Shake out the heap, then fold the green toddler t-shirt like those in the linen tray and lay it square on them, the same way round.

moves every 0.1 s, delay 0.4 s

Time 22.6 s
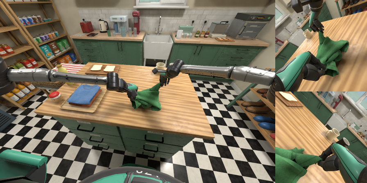C545 R544606377500600500496500600000t515544624i522549625m507547626r488547622l472548610e593533286 L491610345500600500442500419000t514459624i523450626m505454625r488453622l473451610e402532295 E509543

hold
hold
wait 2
R502494497501500500500 L498494501501500499500
R504488493503499500500 L497488502502499499500
R506482490504499500500 L496481502503498498500
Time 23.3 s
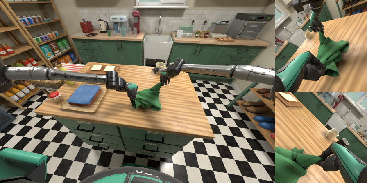C545 R544606377500600500496500600000t515544624i522549625m507547626r488547622l472548610e593533286 L491609345500600500442499419000t514459624i523450626m505454625r488453622l473451610e402532295 E509543

R506481488504499500500 L496478502503498498500
R508477488504499500500 L495475503504498498500
R508475487504499501500 L494473504504497498500
R509471485505499501500 L493470504504497497500
R509470483505499500500 L493467504504496497500e489490488
R509467483505499500500e519486479 L493465504505496497500e490490488
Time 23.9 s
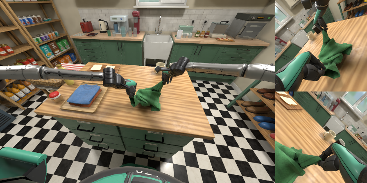C545 R547598372500600506494494600000t515544624i522549625m507547626r488547622l472548610e600528281 L489600346503600505444505417000t514459624i523450626m505454625r488453622l473451610e399530292 E509543

R509466482506499501500e518487477 L493464505506496497500e490492489
R509463482507499501500 L492462505506497496500e490492487
R509464481507498500500 L492462505506497496500
R508463482507498500500 L493461505507497496500
R508462483507498501500 L493461506508497497500
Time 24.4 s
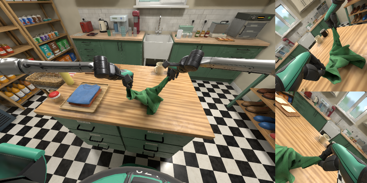C545 R551584365499599515493485599000t515544624i522549625m507547626r488547622l472548610e611522270 L486585348507599512450514415000t514459624i523450626m505454625r488453622l473451610e393526286 E509543

R508463483508499501500 L494462505507497497500
R508464483508499501500 L494463505507497496500
R507466484507499501500 L494464505507497496500
R506468485506499501500e509496478 L494466505507497497500
R505469487506499501500 L495469504506497497500
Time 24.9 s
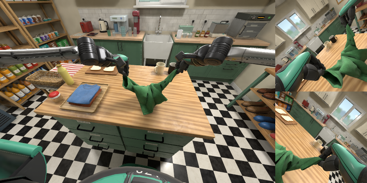C545 R556565357497596528491472596000t515544624i522549625m507547626r488547622l472548610e620519257 L483565351512596525456528415000t514458624i522451625m504454625r488453622l473451610e389523280 E509543

R504471488506498500500 L495471504505497497500
R504475489505499500500 L496474504505498497500
R504477490505499500500 L497476504505498498500
R503480492504499501500 L497480503504498498500
R502484494503499501500 L498484502503499499500e500495498
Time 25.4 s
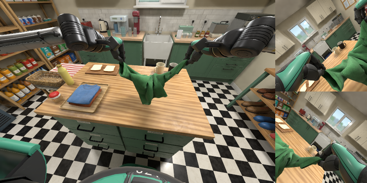C545 R559547349495591541489459590000t515544624i522549625m507547626r488547622l472548610e624519246 L480547355517591537463541417000t514457623i522451625m504453625r488453622l473451610e387522277 E509543

R500491496 L499491501e500495498
R500496498501500500500 L500496500501500500500
R500500500
hold
L500500500
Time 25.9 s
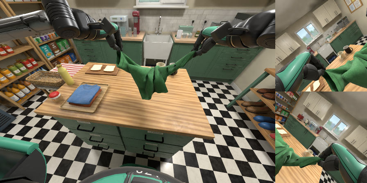C545 R560538345494588546488453588000t515544624i522549625m507547626r488547622l472548610e626520241 L479538356518588543466547419000t514457623i522451625m504453625r488453622l473451610e387520276 E509543

hold
hold
hold
hold
hold
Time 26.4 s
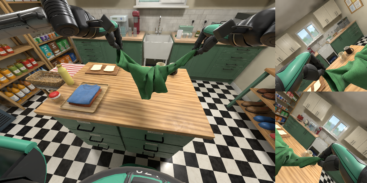C545 R560538345494588547489453587000t515544624i522549625m507547626r488547622l472548610e626520241 L479537356518588544466547419000t514457623i522451625m504453625r488453622l473451610e387520276 E509543

hold
hold
hold
hold
hold
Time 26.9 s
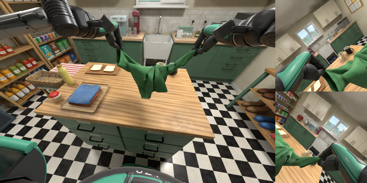C545 R560538345494588547489453587000t515544624i522549625m507547626r488547622l472548610e626520241 L479537356518588544466547419000t514457623i522451625m504453625r488453622l473451610e387520276 E509543

hold
hold
hold
hold
hold
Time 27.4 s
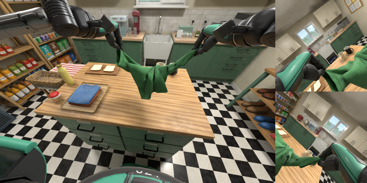C545 R560538345494588547489453587000t515544624i522549625m507547626r488547622l472548610e626520241 L479537356518588544466547419000t514457623i522451625m504453625r488453622l473451610e387520276 E509543

R503493499501500500500 L497493500501500499500
R506486499503500500500 L494487501502500499500
R509479498504500500500 L491479501504499498500
R510476498505500501500 L489475500505499498500
R512473498505500501500 L488473500505500498500
R512474498505500501500 L489474501505500498500
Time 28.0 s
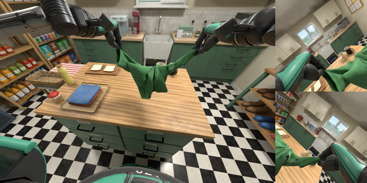C545 R562534345494587549488451586000t515544624i522549625m507547626r488547622l472548610e626520240 L477534356519587545466549420000t514457623i522451625m504453625r488453622l473451610e386520275 E509543

R510478499504500500500 L490478501504500498500
R508483499503500500500 L492483501503500499500
R504490500502500500500 L495490501
hold
R500499500
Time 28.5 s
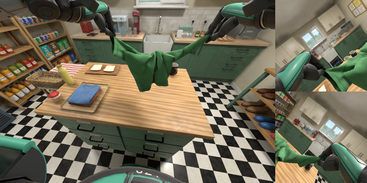C545 R567523344493583555489444582000t515544624i522549625m507547626r488547622l472548610e627520236 L472522357522583552468556423000t514457623i522451625m504453625r488453622l473451610e384520271 E509543

hold
hold
hold
hold
hold
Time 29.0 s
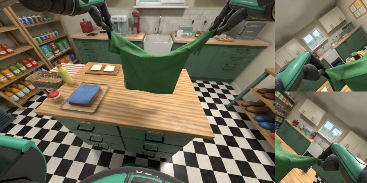C545 R568520344493582557489443581000t515544624i522549625m507547626r488547622l472548610e627520235 L471520357522582553468557424000t514457623i522451625m504453625r488453622l473451610e384520271 E509543

hold
hold
hold
hold
hold
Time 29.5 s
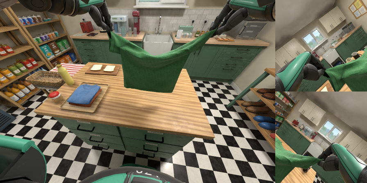C545 R568520344493582557489443581000t515544624i522549625m507547626r488547622l472548610e628520235 L471520357522582553468557424000t514457623i522452625m504453625r488453622l473451610e384520271 E509543

hold
hold
hold
hold
hold
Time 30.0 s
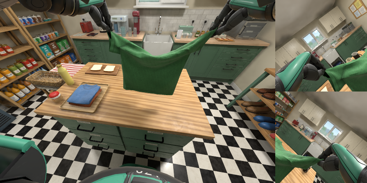C545 R568520344493582557489443581000t515544624i522549625m507547626r488547622l472548610e627520235 L471520357522582553468557424000t514457623i522452625m504453625r488453622l473451610e384520271 E509543

hold
hold
hold
hold
hold
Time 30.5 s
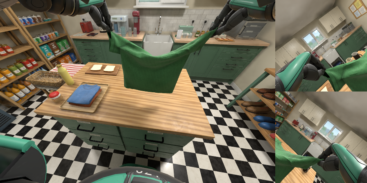C545 R568520344493582557489443581000t515544624i522549625m507547626r488547622l472548610e627520235 L471520357522582553468557424000t514457623i522452625m504453625r488453622l473451610e384520271 E509543

hold
hold
hold
hold
hold
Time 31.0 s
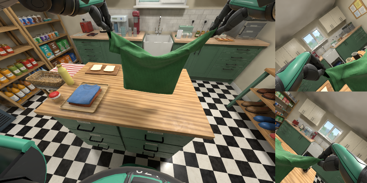C545 R568520344493582557489443581000t515544624i522549625m507547626r488547622l472548610e627520235 L471520357522582553468557424000t514457623i522452625m504453625r488453622l473451610e384520271 E509543

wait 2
R501485494 L498485495
R501470489e499491496 L496471490500500499500
R502463486e498488496 L495463487
R502477491 L496477492
R505534516 L500533517
R508587540500500501500 L504587541e500520508
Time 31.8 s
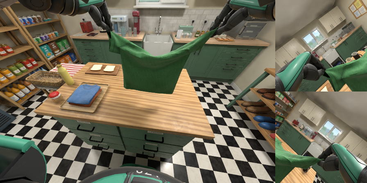C545 R568516343493582557489443581000t515544624i522549625m507547626r488547622l472548610e627519234 L471517356522582553468557424000t514457623i522452625m504453625r488453622l473451610e384519270 E509543

R506581537 L505581538e500517507
R502528514 L502528514
R498451479 L495451478
R495403453e497478488 L490404453501499500500
R495419456 L492419456
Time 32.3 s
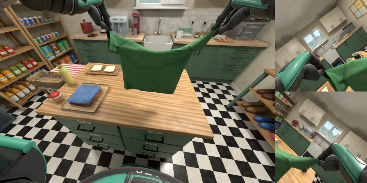C545 R571530350492582556490443582000t515544624i522549625m507547626r488547622l472548610e628523237 L470530363522582552469557424000t514457623i522452625m504453625r488453622l473451610e384523273 E509543

R498475483 L498475483
R505551526 L503550527e498511502
R509598552 L507597553e499520508
R506583541 L506583542499501500500
R501527512 L502528512
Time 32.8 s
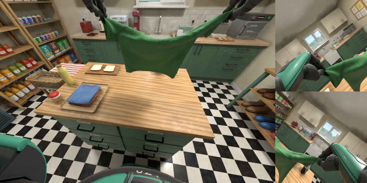C545 R570506339492581558490442580000t515544624i522549625m507547626r488547622l472548610e627517235 L468506352522581554470558425000t513457623i522452625m504453626r488453622l473451610e384518271 E509543

R498450474 L494450474
R496402450 L490402450
R495419457 L493419457
R498476486 L498476486
R505552529 L504552529e499510502
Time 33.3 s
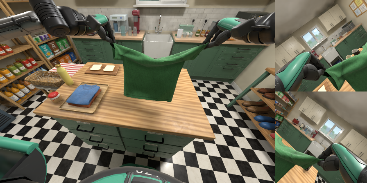C546 R571532350492582556490443582000t515544624i522549625m507547626r488547622l472548610e628522232 L469532364522582552469557424000t513456623i522452625m504452626r488453622l473451610e383522268 E509543

R509597552e502518508 L506598553e499519507
R506583540 L505583541
R501532513 L502533514
R499486494 L499486494
R499466488 L498466487
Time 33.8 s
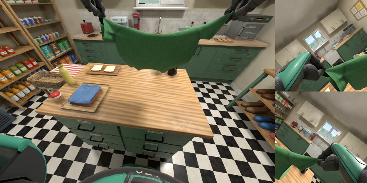C545 R572519345492582557490442581000t515544624i522549625m507547626r488547622l472548610e628522236 L468519359522582553469558424000t513456623i522452625m504452626r488453622l473451610e383522271 E509543

R499469491 L499468490
R500482496 L500482496
L500494501
R500498501
hold
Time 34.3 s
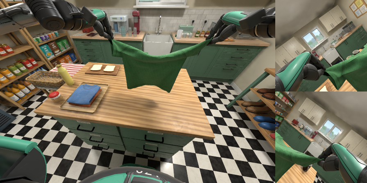C545 R572524350492581557490442581000t515544624i522549625m507547626r488547622l472548610e628521237 L468524363522582553469558425000t513456623i522452625m504452626r488453622l473451610e384522272 E509543

hold
hold
hold
hold
hold
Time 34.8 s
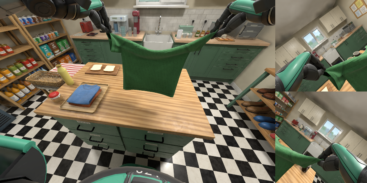C545 R572522348492582557490443581000t515544624i522549625m507547626r488547622l472548610e628521235 L468523362522582553469557424000t513456623i522452625m504452626r488453622l473451610e383521270 E509543

hold
hold
hold
hold
hold
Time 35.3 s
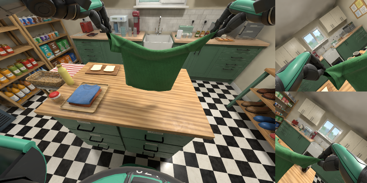C545 R572522348492582557490443581000t515544624i522549625m507547626r488547622l472548610e628521235 L468523362522582553469557424000t513456623i522452625m504452626r488453622l473451610e383521270 E509543

hold
hold
hold
hold
hold
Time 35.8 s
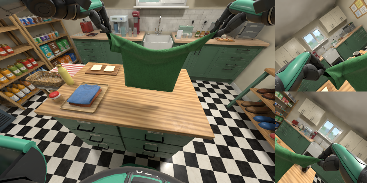C545 R572522349492582557490442581000t515544624i522549625m507547626r488547622l472548610e628521235 L468523363522582553469557424000t513456623i522452625m504452626r488453622l473451610e383521271 E509543

hold
hold
hold
hold
hold
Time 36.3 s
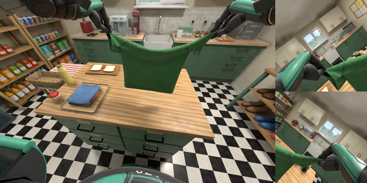C545 R572522349492582557490442581000t515544624i522549625m507547626r488547622l472548610e628521235 L468523363522582553469557424000t513456623i522452625m504452626r488453622l473451610e383521271 E509543

hold
hold
R502503509 L501502509
R503506519 L502505519
R504508525 L504508525
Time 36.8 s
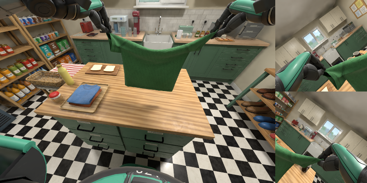C545 R572522349492582557490442581000t515544624i522549625m507547626r488547622l472548610e628521235 L468523363522582553469557424000t513456623i522452625m504452626r488453622l473451610e383521271 E509543

R505509526 L504509526
R505509526 L504509526
R504510526 L503509526e510496513
R504510526e493494518 L503509526e511495513
R505511527 L503510527
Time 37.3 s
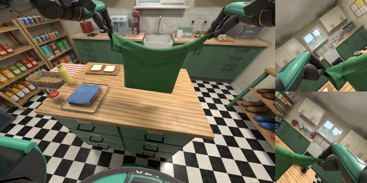C545 R574525357492582557489443581000t515544624i522549625m507547626r488547622l472548610e626520240 L469525371522582553469557424000t513456623i522452625m504452626r488453622l473451610e386520275 E509543

R505510528 L504511528
R505513530 L504513529
R505513531 L505513531
R505514532 L505513533
R505514535 L505513536e521499519
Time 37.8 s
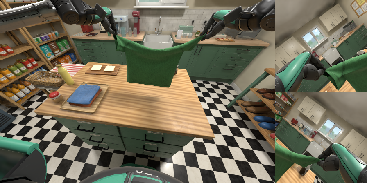C545 R576530370492582557489443581000t515544624i522549625m507547626r488547622l472548610e622518250 L470530384522582553469557424000t513456623i522452625m504452626r488453622l473451610e392519283 E509543

R506515538 L505514538e524499520
R506516539 L505515538
R506517537 L505517536
R504520529 L504519529
R503522519 L503521520
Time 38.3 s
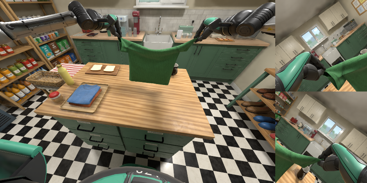C545 R578537387492582557489443581000t515544624i522549625m507547626r488547622l472548610e615518263 L473537401522582553469557424000t513456623i522452625m504452626r488453622l473451610e402519293 E509543

R501526505 L501526506
R500530493 L499530493
R498532484 L497533484
R497532480500500500500 L497533480
R497531478 L496532478e483518491
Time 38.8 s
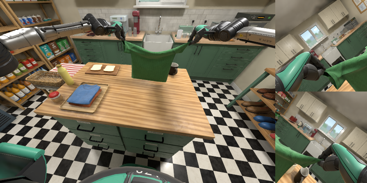C545 R580549401492582557489443581000t515544624i522549625m507547626r488547622l472548610e609522272 L475549415522582553469557424000t513456623i522452625m504452626r488453622l473451610e411523300 E509543

R497530476 L496530477
R497528474 L496528475
R496525472e513515480 L496526472
R495524470 L496525471
R495524469 L496525470
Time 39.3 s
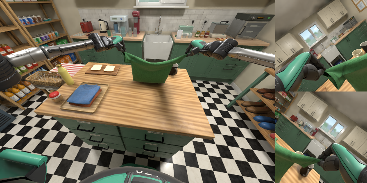C545 R579565392493582557489443581000t515544624i522549625m507547626r488547622l472548610e616533266 L473565406522582553469558424000t513456623i522452625m504452626r488453622l473451610e403532296 E509543

R496525470 L496525470
R496524471e508520479 L496524471
R495522474e505532477 L496522474
R496521476e501541477 L496521476
R497520478500500500500e497545475 L497520477
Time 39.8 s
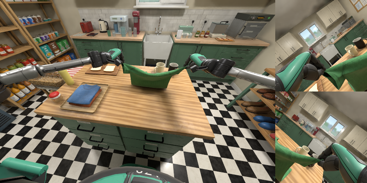C545 R577577379493582557489443581000t515544624i522549625m507547626r488547622l472548610e622541255 L472577393522582553469558424000t513456623i522452625m504452626r488453622l473451610e394542288 E509543

R498520478e494545474 L497521478
R498519478e490545473 L497520478
R497520477e486545471 L496521477
R497520476e483542470 L496520476
R498520476e481538469 L496521476
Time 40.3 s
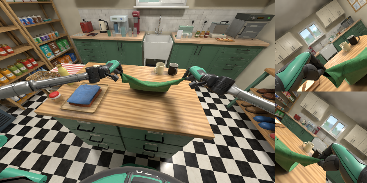C545 R575590365493582557489443581000t515544624i523549625m507547626r488547622l472548610e622561243 L470590379522582553469558425000t513456623i522452625m504452626r488453622l473451610e389547280 E509543

R498520477501500500500e479534470 L497521477
R498519478e479529471 L497519478
R497519479e479524473 L497518479
R497518480e480520475 L497518479
R497517480e481516476 L497518480
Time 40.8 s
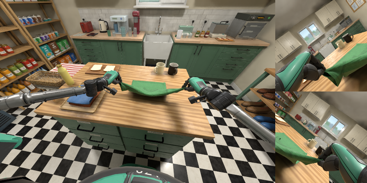C545 R574599354492582556489443581000t515544624i523549625m507547626r488547622l472548610e614581228 L468599368521582553469558425000t513456623i522452625m504452626r488453622l473451610e385550274 E509543

R497516480500501500500e483513477 L497517480
R498513484e486509481 L497513484
R499507491e492505490 L499507491
Re497501497
hold
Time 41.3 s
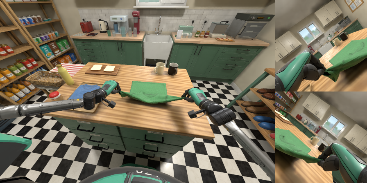C545 R572608343492582557489442581000t515544624i523549625m507547626r488547622l472548610e605590214 L467608357522582553469558425000t513456623i522452625m504452626r488453622l473451610e383551269 E509543

hold
hold
hold
hold
L500500500
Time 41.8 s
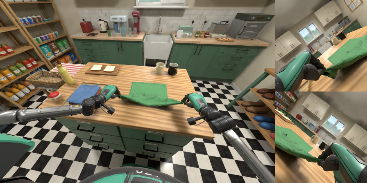C545 R572611340493582557490443581000t515544624i523549625m507547626r488547622l472548610e603592211 L466611354521582553468558425000t513456623i522452625m504452626r488453622l473451610e383552268 E509543

R500501497 L499501497
R499502492 L498503492
R498505487e494502486 L497505486499500499500
R498507483e491503482 L496508482
R498510480e489502478 L495511480
R498512479e489500477 L495513479
R498513480e489499478 L496514480
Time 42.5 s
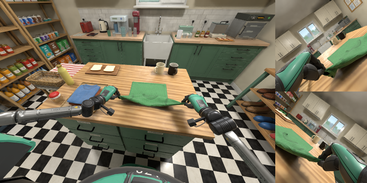C545 R572612337493582557490443581000t515544624i523549625m507547626r488547622l472548610e602592208 L466612351522582553469557424000t513456623i522452625m504452626r488453622l473451610e382551266 E509543

R499515481e490499480 L496515482t506472485
R499514484e491499483 L497514484
R499512487e493499487 L497512488
R500508492e495499492 L498509492
R500504496e498499496
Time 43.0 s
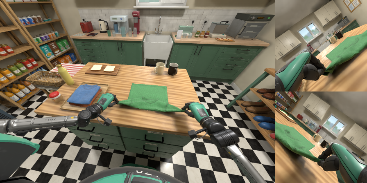C545 R571619327493582557490443581000t515544624i523549625m507547626r488547622l472548610e596592197 L464619341522582553469557424000t513455623i522452625m504451626r488453622l473451610e380551263 E509543

Re500499500
hold
hold
hold
R500500500t504527486i496483492m498492495r500502500l499502500 Lt505477487i497516492m501509494r500498500l499498500
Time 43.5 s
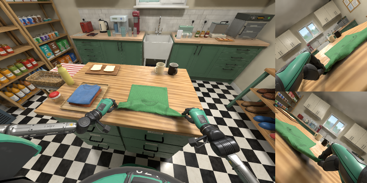C545 R571622323493582557490443581000t515544624i523549625m507547626r488547622l472548610e594591193 L463623337522582553469557424000t513455623i522452625m504451626r488453622l473451610e380552262 E509543

Rt502509494i498496497m497503498r500507500l498511501 Lt504493496i498502498m500495500r499490501l498490501
Rt500488500i499515501m498515500r499517500l497520501 Lt502513501i500487500m499486499r500485500l498483501
Rt500481501i499515500m498518501r500518500l500517500 Lt502522503i500483501m499483500r500484500l499482500
Rt500480502i499517500m499513501l502513499 Lt503526504i499483501m500487499l501487499
Rm499510500r501509500 Lt501515501i499487500m500491499r500491500l501494499
Rr500505500 Lt500504500i500494500l501497499
Lt500499500i500498500m500498500
hold
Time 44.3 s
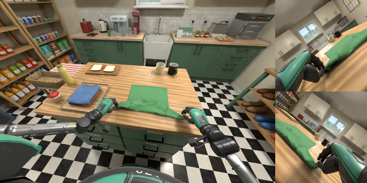C545 R571622323493582557490443581020t515529624i522564625m505564626r487565622l471568610e594591193 L463623337522582553469557424023t515473625i521436626m504434626r487435622l471431610e380552262 E509543

hold
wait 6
R503499499499499499500 L498499499499500501500
R507497497497499499500 L494496499498500502500
R512493495495500499500 L490492499496500502500
R514488494493500500500 L486487498494500502500
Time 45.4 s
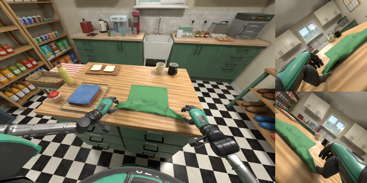C545 R571622323493582557490443581030t515524624i521569625m504569626r487570622l472571610e594591193 L463623337522582553469557424031t515476625i521430626m504430625r487430622l472428609e380552262 E509543

R512488495494500500500 L488487498495500502500
R506492497 L494492499
hold
hold
hold
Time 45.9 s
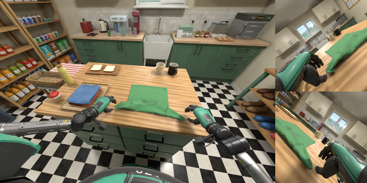C545 R576619321493586550488450586030t515524624i521569625m504569626r487570622l472571610e603585194 L458619336519586547467551420031t515476625i521430626m504430625r487430622l472428609e378546258 E509543

R496495504497502499500t500495500i500505500m500505500r500505500l500505500e494509506 L504494503497499501500t500504500i500495500m500495500r500495500l500495500
R492490508493503499500e492515515 L508489506494497502500
R487485513490505500500e494518526 L513485509491495503500t500504500
R484484515488506500500e501514537 L516484511489494504500m500499500
R481484517486507499500e509508549 L520483513486493505500
R480485519485508499500e513502560 L522485513484493506500
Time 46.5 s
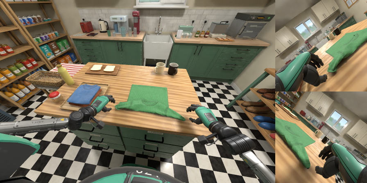C545 R575616322495589546490454588037t515521624i521573625m504573626r487574622l472575610e602587197 L459616338517588543468547418037t515479625i521427626m504427625r487426622l472425609e378545259 E509543

R479490521483509500500e509499567 L524490513483492505500
R478494522482509501500e501498570 L526495513482492505500
R477497522482509502500e494495568 L527497514482491504500
R476500522482509502500e490492564 L528500514482491503500
R477502521483509503500e485490558 L528502514483491502500
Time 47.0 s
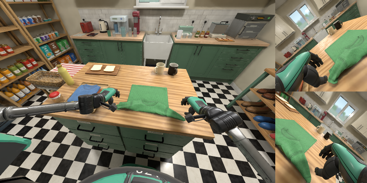C545 R565610330500597523502477597040t515519624i521574625m504574626r487575622l472576610e604591222 L468609343506597522476523406040t515481625i521425626m504426625r487425622l472424609e384549273 E509543

R478504520484508503500e482490550 L527504513484492502500
R479506518485507503500e482489542 L524506511485492502500
R481507516487506502500e484487536 L522508509487493502500
R484508513490505502500e489487528 L519508508490495502500
R488507510492504501500e492488521 L515508506492496501500
